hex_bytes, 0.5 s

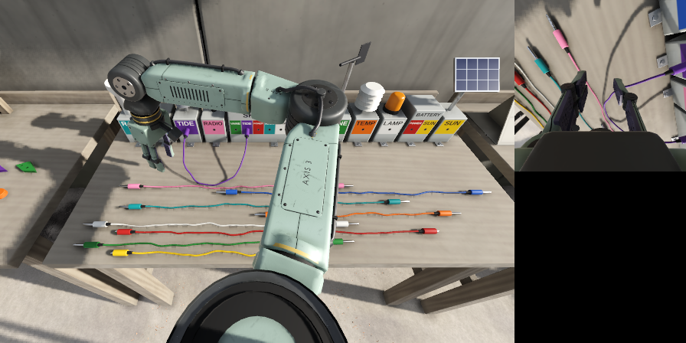R -268 478 446, -9 100 4, 42 0 91, 45. Base. Head 0 50. Camera 564, 0 77 64, 100 0 0

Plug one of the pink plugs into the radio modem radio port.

A675448CD8808043D4A0F800800800800800
